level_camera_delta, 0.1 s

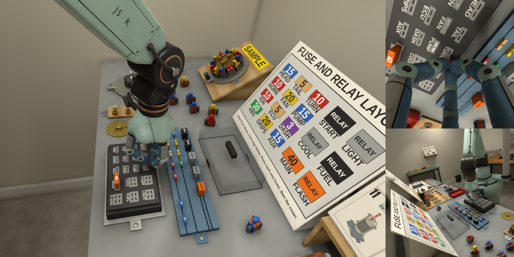R -61 451 388, -7 100 -2, 97 7 23, 0, tips 0 -9 145, 4 5 144, -5 5 144. Base. Camera 520, 6 66 75, 100 -9 0

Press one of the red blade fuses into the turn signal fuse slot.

R497501502500500500549t500534472i464476455m537477457 B500500500
